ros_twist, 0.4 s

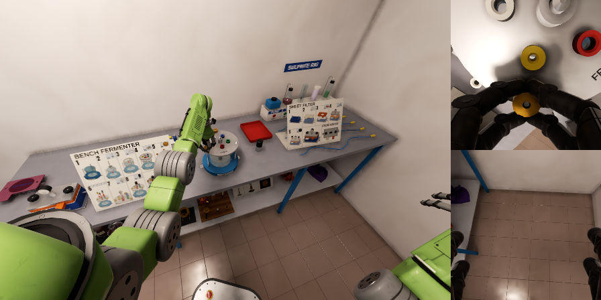R 425 -612 1119, 33 -47 -82, -82 -57 0, 126, tips 18 -74 147, 18 74 147, -18 74 147, -18 -74 147. L 671 239 1008, 0 0 -100, -38 -93 0, 0, tips 19 7 145, 18 -8 145, -18 -6 144, -18 7 145. Base. Camera 116 16 1579, 69 15 -71, 21 -98 0

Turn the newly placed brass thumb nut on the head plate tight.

right_twist: {linear: {x: 0.000, y: 0.000, z: 0.000}, angular: {x: 0.00, y: 0.00, z: 0.00}}
right_gripper: {position: 0.126}
right_thumb: {thumb_x: 0.000, thumb_y: 0.000, thumb_z: 0.000}
right_index: {index_x: 0.000, index_y: 0.000, index_z: 0.000}
right_middle: {middle_x: 0.000, middle_y: 0.000, middle_z: 0.000}
right_ring: {ring_x: 0.000, ring_y: 0.000, ring_z: 0.000}
left_twist: {linear: {x: 0.000, y: 0.000, z: 0.000}, angular: {x: 0.00, y: 0.00, z: -0.02}}
left_gripper: {position: 0.005}
left_thumb: {thumb_x: 0.000, thumb_y: 0.025, thumb_z: 0.006}
left_index: {index_x: 0.000, index_y: -0.029, index_z: 0.008}
left_middle: {middle_x: 0.000, middle_y: -0.030, middle_z: 0.009}
left_ring: {ring_x: 0.000, ring_y: 0.031, ring_z: 0.008}
cmd_vel: {linear: {x: 0.000, y: 0.000}, angular: {z: 0.000}}
